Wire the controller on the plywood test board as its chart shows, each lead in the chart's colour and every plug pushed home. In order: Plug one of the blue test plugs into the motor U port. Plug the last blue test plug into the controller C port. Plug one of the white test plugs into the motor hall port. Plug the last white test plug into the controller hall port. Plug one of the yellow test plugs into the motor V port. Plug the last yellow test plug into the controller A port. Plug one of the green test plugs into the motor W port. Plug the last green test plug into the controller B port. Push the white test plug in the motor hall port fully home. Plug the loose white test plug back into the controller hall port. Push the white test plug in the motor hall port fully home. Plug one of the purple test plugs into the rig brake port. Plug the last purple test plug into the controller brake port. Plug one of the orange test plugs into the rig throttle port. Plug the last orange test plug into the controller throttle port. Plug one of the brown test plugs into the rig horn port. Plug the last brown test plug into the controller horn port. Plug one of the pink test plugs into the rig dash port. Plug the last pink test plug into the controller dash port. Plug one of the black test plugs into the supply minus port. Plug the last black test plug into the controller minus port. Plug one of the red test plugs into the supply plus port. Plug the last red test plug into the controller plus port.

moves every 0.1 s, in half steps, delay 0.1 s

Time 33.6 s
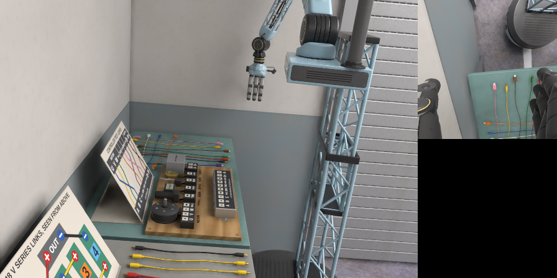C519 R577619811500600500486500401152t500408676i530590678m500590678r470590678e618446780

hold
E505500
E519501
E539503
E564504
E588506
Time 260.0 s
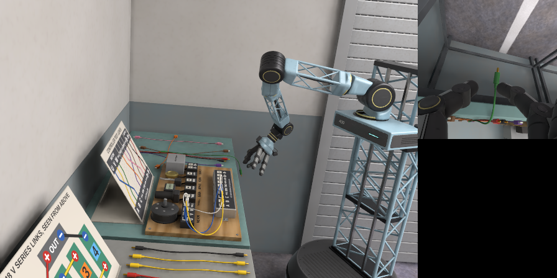C519 R574707765438576483526500404030t500473676i530622660m500526678r470620661e580566710

hold
R494500493500500494500r500503497
R484502485500500484500r500503497
R475502475501500477500r500503497
R472504472500500473500r500503497
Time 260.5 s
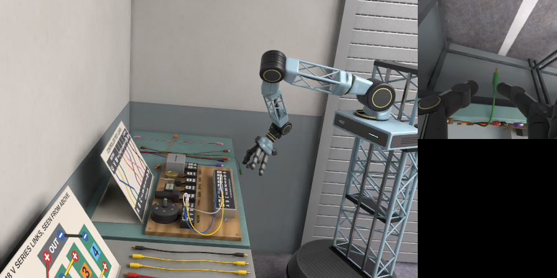C519 R573707763442580483526499404030t500473676i530622660m500526678r470618663e580564706

R469514473500500475500
R468524477501500479500r500505496
R473530482501500487500r500506495
R481530488
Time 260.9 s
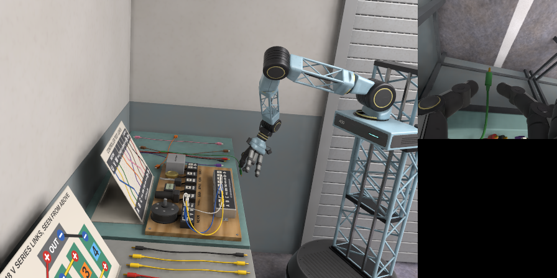C519 R567710758456588483526494404030t500473676i530622660m500526678r470616665e582559698

R490520494r500505496
Rr500505496
Rr500505496
Rr500503497
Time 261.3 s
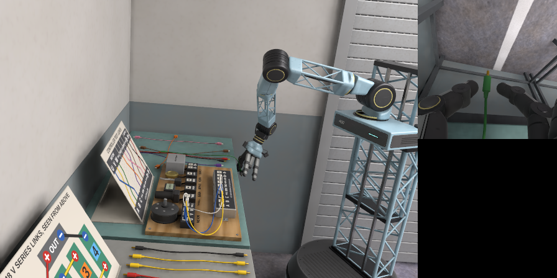C519 R564715756458589483526494404030t500473676i530622660m500526678r470620661e581562696

Rt500502500i500503497
R504498501t500506500m500496501
R507496502
R505496503t500506500m500496500
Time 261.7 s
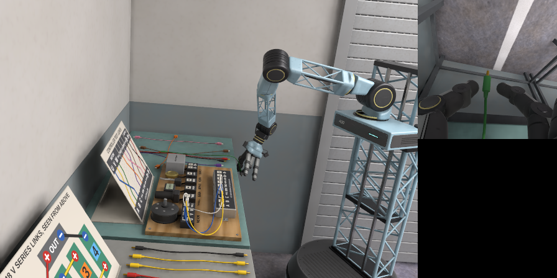C519 R564714756458589483526494404028t500474676i530621660m500525678r470624657e581562696

Rt500506500m500494500
Rt500506500m500494500
Rt500506500
Rt500506500m500494500
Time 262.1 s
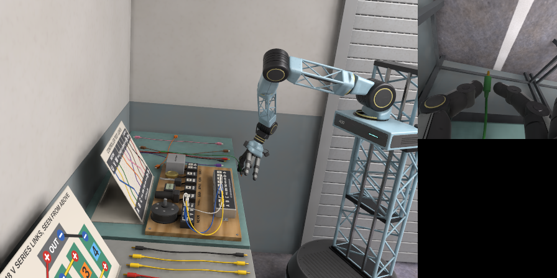C519 R565714757458589483526494404015t500481676i530621660m500519678r470624657e581562697

Rt500506500m500494500
Rt500507497i500502498m500487495r500498502
R502498500t500515492i500499501m500474487r500493506
R514486499t500522488i500495504m500463479
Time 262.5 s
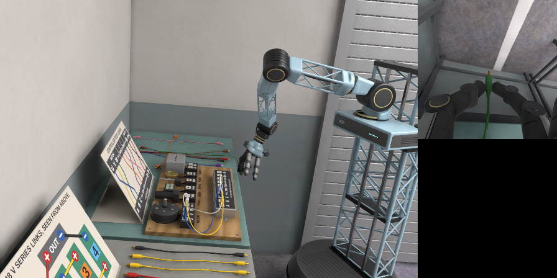C519 R565714757458589483526494404008t500485677i530621661m500517680r470624657e581562697

R524466498500502498500t500522488i500493505m500465480r500492506
R524436496502508491500t500523489i500492506m500464480r500492506e519436470
R516410496506516482500i500492506r500492506e535404450
R503398497508520475500t500522489i500492505r500492505e548384445
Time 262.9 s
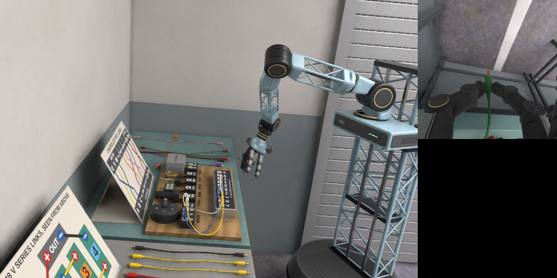C519 R569707756460590485523494403006t500486675i530613666m500515678r470615665e583555694

R495394497508522473500i500495503r500492505e557382449
R487392499508522475500r500492505e562390452
R477384499509518477500i500496502r500492505e563404455
R463380501506514484500i500495503r500492504e559420454
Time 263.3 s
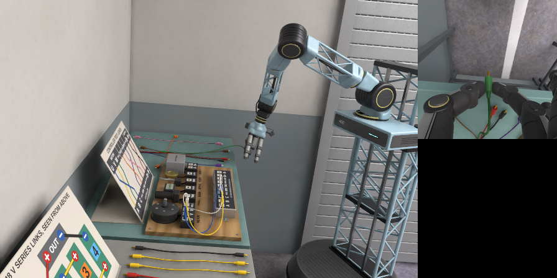C519 R569685756474597495507497400006t500486675i530606671m500515678r470606671e595531683

R451380502504508491500e552438460
R442384500503504495500i500495502
R436384501i500497501r500496501
R435386502500500500500
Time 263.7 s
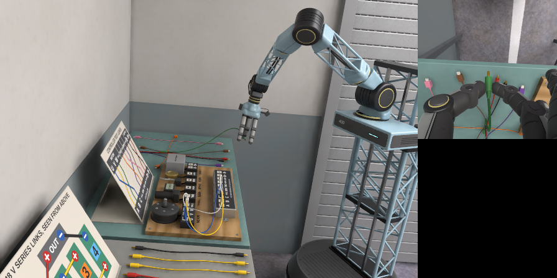C519 R560659756482598500500500400006t500486675i530601674m500515678r470598675e606516675

R430388501499500502500i500496502
R424392502499500504500
R416400500500500508500
R408408502501500512500
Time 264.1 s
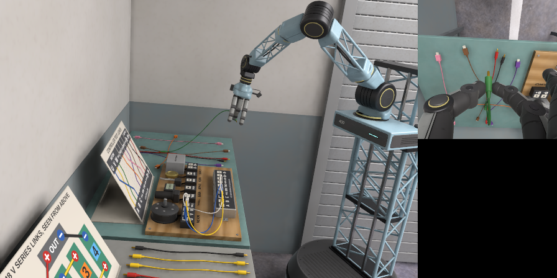C519 R545635757480598499500499400006t500486675i530597676m500515678r470594676e613509672

R402414502500500516500
R400418502500500518500
R400420502500500518500
R397422501499500519500
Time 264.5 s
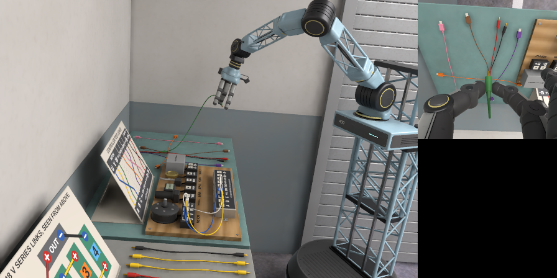C519 R525617757471596500500500400006t500486675i530595676m500515678r470594676e614507674

R397422501499500519500
R400422502499500519500
R400422502501500520500
R399422500501500520500
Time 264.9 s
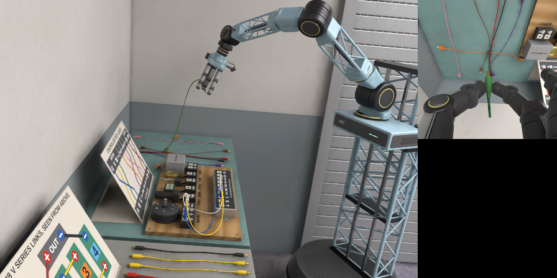C519 R505602758461592500500499400006t500486675i530595676m500515678r470594676e611509678

R397422501499500521500
R398422503499498521500
R400422502501498520500
R405426501500500518500
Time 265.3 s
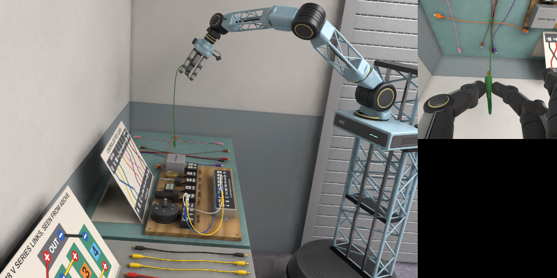C519 R481583758448585500500500400006t500486675i530595676m500515678r470594676e606512685

R416436500500500516500
R433448502500500515500
R451462500499500513500
R467474498499500511500
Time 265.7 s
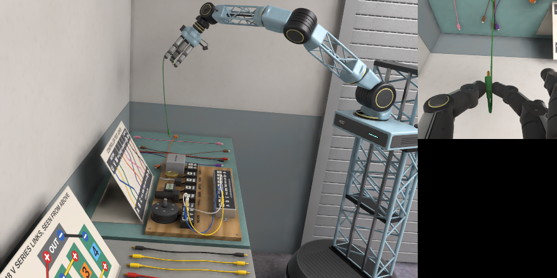C519 R462569759440580500500500400006t500486675i530595676m500515678r470594676e600518693

hold
R496498501
hold
hold
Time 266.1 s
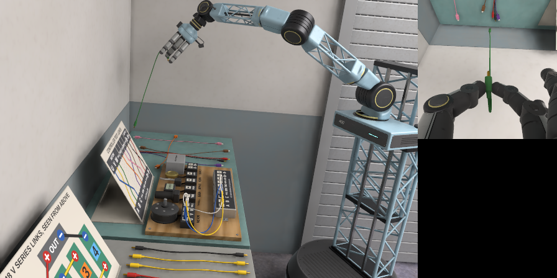C519 R458566759437577500500499400006t500486675i530595676m500515678r470594676e599519695

hold
hold
hold
hold
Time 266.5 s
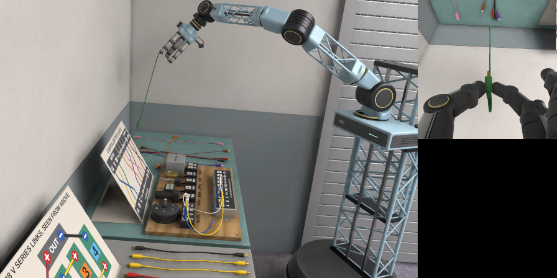C519 R458566759436577500500499400006t500486675i530595676m500515678r470594676e599519695

R522500499501500496500
R546498495500500492500
R574494490501498487500
R594496487500500484500
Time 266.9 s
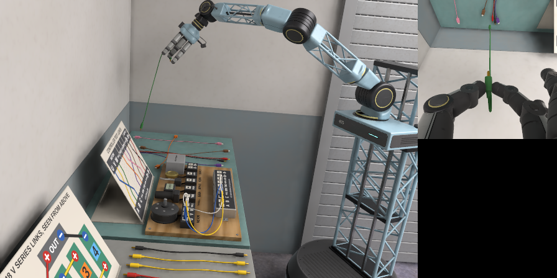C519 R463566758438579500500499400006t500486675i530595676m500515678r470594676e601517693

R610498487501500479500
R622498484501500477500t500521490i500499500m500463479
R628496485500500475500
R628496485501500473500
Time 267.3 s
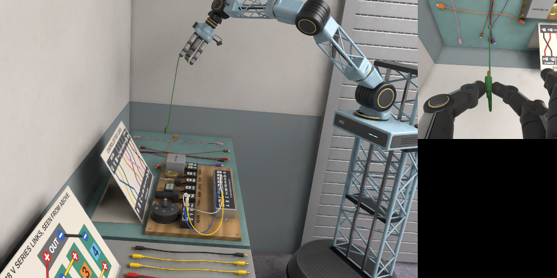C519 R485566755448586500500500400006t500486675i530595676m500515678r470594676e612506683

R626498483501500471500
R626498483499500471500
R628498485500500473500
R628498485501502473500
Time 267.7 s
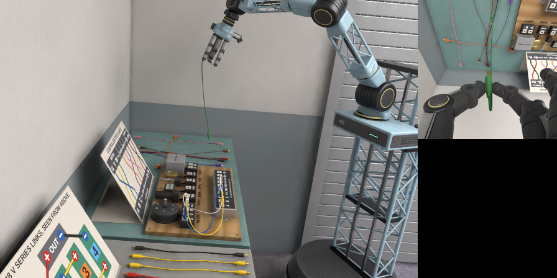C519 R513565751464593500501500400006t500486675i530594676m500515678r470594676e625496675

R626498483501502471500
R626498483501500471500
R626498485501500471500
R628498485500500473500e554476476
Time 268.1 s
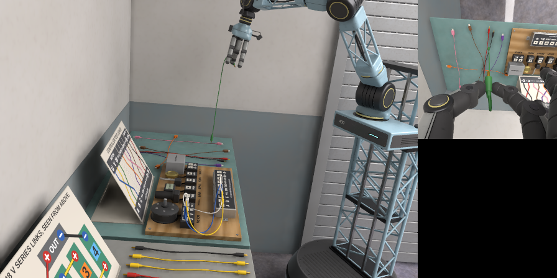C519 R541565748481598500501500400006t500486675i530594676m500515678r470594676e637489667

R628498483500500473500e554478478
R626498485501500473500e552482477
R626498485501500471500
R626502483501500471500
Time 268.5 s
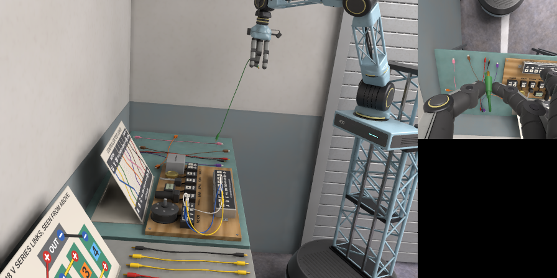C519 R565565745496600500501500400006t500486675i530594676m500515678r470594676e651484662

R621514480500502473500
R611532472500502473500e532506463
R571566464501500477500e505518464
R529598458501500481500e474532463
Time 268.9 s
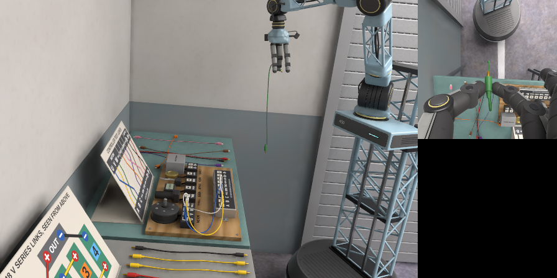C519 R594569740515599500501500400006t500486675i530594676m500515678r470594676e661483655

R495616456501500485500e451542467
R479620456500500490500e443546471
R477618456500500494500e441550471
R475616457500500494500e444550473
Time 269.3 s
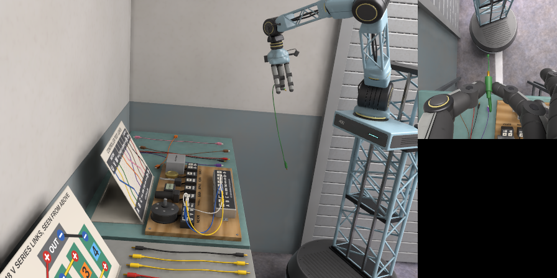C519 R596592730526597500501500400006t500486675i530594676m500515678r470594676e653491647

R478602462501500496500
R480584470500500498500
R486562477
R490544484500500500500
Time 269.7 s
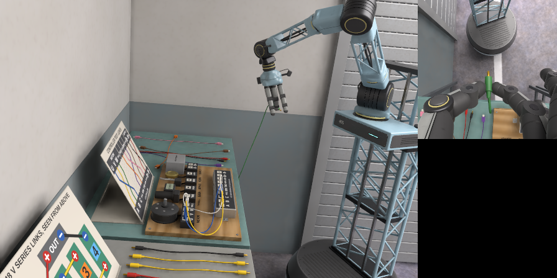C519 R592614722531595501501501400006t500486675i530594676m500515678r470594676e641502642

R496522493
hold
hold
R500498500
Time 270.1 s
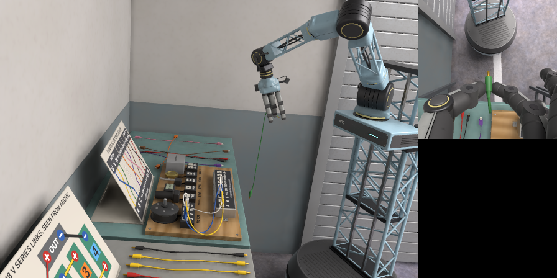C519 R591621720531595501501501400006t500486675i530594676m500515678r470594676e638505640

hold
hold
hold
R499500478
